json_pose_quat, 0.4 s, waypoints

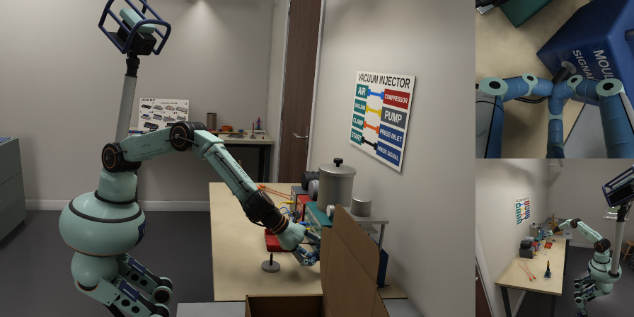R 634 -458 850, 75 -5 -66, 27 -88 38, 0, tips 0 -10 133, 4 2 130, -8 6 134. Base. Camera 280 -1502 1439, 9 96 -25, 100 -8 4
{"arm": {"position": [0.634, -0.458, 0.850], "rotation": [0.121, 0.888, 0.207, 0.392], "gripper": 0.000, "thumb": [0.000, -0.010, 0.133], "index": [0.004, 0.002, 0.130], "middle": [-0.008, 0.006, 0.134]}, "base": [0.000, 0.000, 0.000]}

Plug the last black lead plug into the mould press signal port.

{"arm": {"position": [0.645, -0.458, 0.851], "rotation": [0.122, 0.888, 0.207, 0.393], "gripper": 0.024, "thumb": [0.000, 0.014, 0.112], "index": [-0.020, -0.012, 0.102], "middle": [0.021, -0.012, 0.099]}}
